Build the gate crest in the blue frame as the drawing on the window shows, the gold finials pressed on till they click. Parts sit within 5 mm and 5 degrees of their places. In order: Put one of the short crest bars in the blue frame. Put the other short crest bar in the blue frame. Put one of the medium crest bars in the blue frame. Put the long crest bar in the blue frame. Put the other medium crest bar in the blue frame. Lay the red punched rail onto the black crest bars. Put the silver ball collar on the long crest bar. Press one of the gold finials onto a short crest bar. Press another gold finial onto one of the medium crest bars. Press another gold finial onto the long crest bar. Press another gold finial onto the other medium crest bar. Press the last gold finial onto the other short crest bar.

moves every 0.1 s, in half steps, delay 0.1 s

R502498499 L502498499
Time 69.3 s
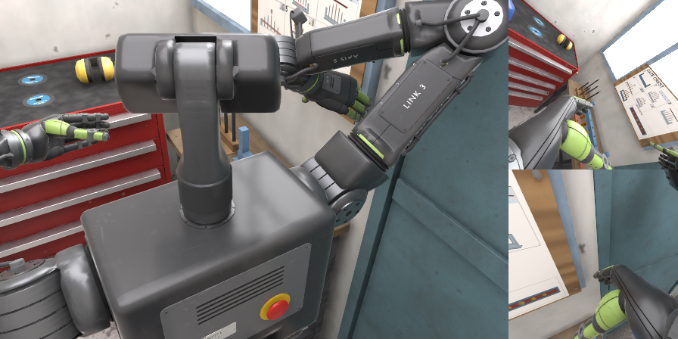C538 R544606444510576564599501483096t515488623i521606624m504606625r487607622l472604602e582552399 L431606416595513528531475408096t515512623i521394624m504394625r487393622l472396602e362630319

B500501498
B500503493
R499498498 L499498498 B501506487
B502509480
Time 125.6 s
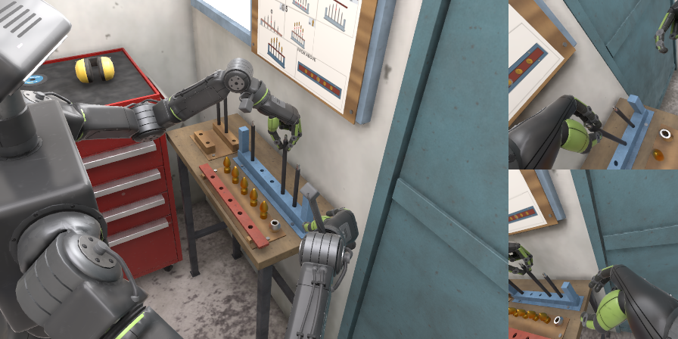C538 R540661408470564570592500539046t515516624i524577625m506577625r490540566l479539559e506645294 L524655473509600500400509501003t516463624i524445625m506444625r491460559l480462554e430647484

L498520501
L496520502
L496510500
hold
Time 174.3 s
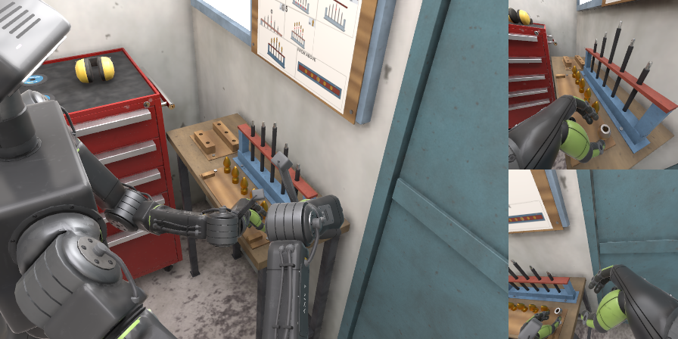C538 R531647401478574563595501532040t515519624i524575625m506574625r490540566l478539560e506646295 L511692441565571527538499408037t515479624i524428625m507427625r490460566l478461560e424681437

hold
hold
R497498503 L497500503
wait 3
L506508508501500502500
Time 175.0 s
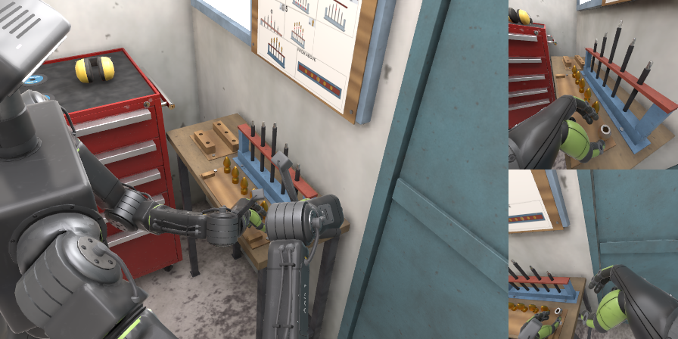C538 R531647401478574563595501532040t515519624i524575625m506574625r490540566l478539560e506646295 L511693441565571527538499408037t515479624i524428625m507427625r490460566l478461560e424681437

L514520514
L519522514
L517520510e513490510
R496498502502500499500 L516518508e518488516
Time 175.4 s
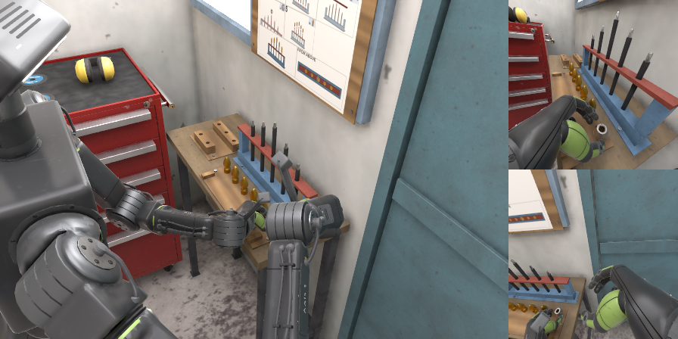C538 R531647401478574563595501532040t515519624i524575625m506574625r490540566l478539560e506646295 L515697444565571527539500408037t515479624i524428625m507427625r490460566l478461560e426680438

L514516507e514490514
L506510504
hold
L496500502
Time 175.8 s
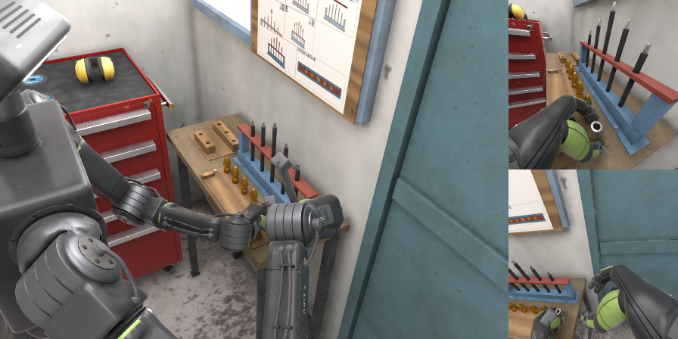C538 R531647401478574564595501532040t515519624i524575625m506574625r490540566l478539560e506646295 L517700444565571527538500408037t515479624i524428625m507428625r490460566l478461560e428678440

Lm499499500
Lt500495500i500505500m499504500
hold
Li500505500
Lt500496500i500505500m500505500
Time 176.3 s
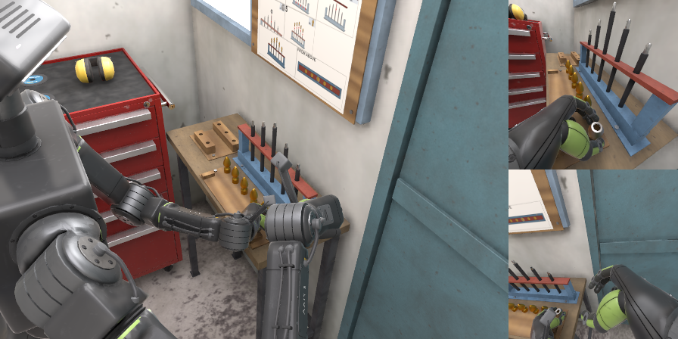C538 R531647401478574564595501532040t515519624i524575625m506574625r490540566l478539560e506646295 L517700445565571527539500408029t515475624i524433625m507430625r490460566l478461560e428678440

Lt500496500i500505500m500505500
Lt500501500i500501500m500505500
Lm499505500
Lt500495499i499504499m499501499
